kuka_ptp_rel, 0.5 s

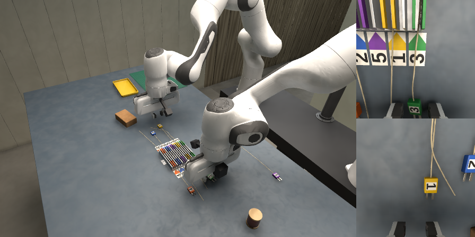R joints 4 29 7 107 -5 45 -80, 690 -242 30, 0 0 -100, 100 8 0, 26. L joints 12 31 9 106 -6 44 -61, 663 136 17, 0 0 -100, -100 -9 0, 32. Camera 997 544 642, -37 -71 -60, -89 46 0

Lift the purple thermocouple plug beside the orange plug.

R: PTP_REL {A1 0.03, A2 -2.45, A3 0.38, A4 0.22, A5 0.31, A6 2.18, A7 0.17}
L: PTP_REL {A1 -0.44, A2 -3.21, A3 0.48, A4 0.69, A5 0.55, A6 2.46, A7 -0.35}
